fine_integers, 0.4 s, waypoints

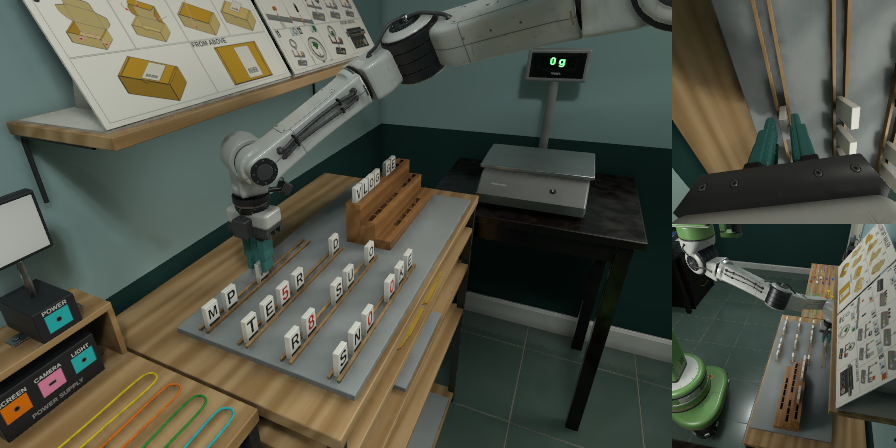R 933 17 55, 0 0 -100, -99 12 0, 21. Base. Camera 511 656 520, 33 -83 -46, -94 -35 -4
93322,1698,5467,20787,-23539,42,2094,0,0,0

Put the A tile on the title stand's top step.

93320,1700,5483,20792,-23543,45,0,-4,0,1
